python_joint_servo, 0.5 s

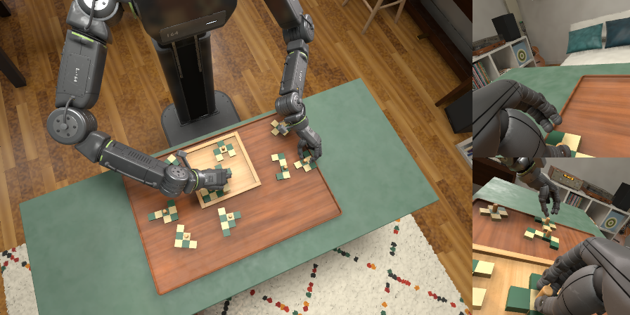R joints 56 41 -82 86 111 -42 -40, 481 -67 80, -23 28 -93, 41 90 16, 6, tips 13 29 105, 20 47 106, 5 48 105, -8 35 51, -18 34 46. L joints 8 34 -32 106 -15 -62 98, 534 233 58, 45 -21 -87, -70 -69 -19, 23, tips 13 -22 104, 20 -57 106, 5 -57 106, -8 -33 56, -18 -33 50. Torso joints 793. Base. Camera 742 -147 1008, -30 15 -94, 39 92 3
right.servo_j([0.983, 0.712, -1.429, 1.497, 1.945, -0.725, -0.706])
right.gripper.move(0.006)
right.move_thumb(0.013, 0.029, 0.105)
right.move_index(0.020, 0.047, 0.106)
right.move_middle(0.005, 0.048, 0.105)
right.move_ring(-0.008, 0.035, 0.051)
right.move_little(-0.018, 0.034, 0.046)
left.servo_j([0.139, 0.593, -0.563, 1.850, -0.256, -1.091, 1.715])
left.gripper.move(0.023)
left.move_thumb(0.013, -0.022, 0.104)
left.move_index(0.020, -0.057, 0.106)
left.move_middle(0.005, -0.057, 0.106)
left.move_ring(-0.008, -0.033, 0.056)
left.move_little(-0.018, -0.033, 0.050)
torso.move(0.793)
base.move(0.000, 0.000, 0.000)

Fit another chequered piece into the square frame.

right.servo_j([0.992, 0.685, -1.489, 1.500, 1.814, -0.682, -0.678])
right.gripper.move(0.000)
right.move_thumb(0.013, 0.033, 0.103)
right.move_index(0.019, 0.044, 0.105)
right.move_middle(0.005, 0.045, 0.104)
right.move_little(-0.018, 0.034, 0.045)
left.move_ring(-0.008, -0.034, 0.056)
left.move_little(-0.018, -0.033, 0.049)
